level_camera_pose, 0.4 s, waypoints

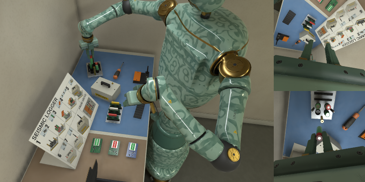R -265 842 1033, 1 100 -5, 86 2 50, 17. L 4 648 500, -40 85 35, -89 -26 -38, 34. Base. Camera 1040, 4 75 66, 100 -5 0
R434711508501600495586502550017 L501662375460585535411474462034 B500500500

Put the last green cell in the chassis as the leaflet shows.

R430721515501600499586500550011
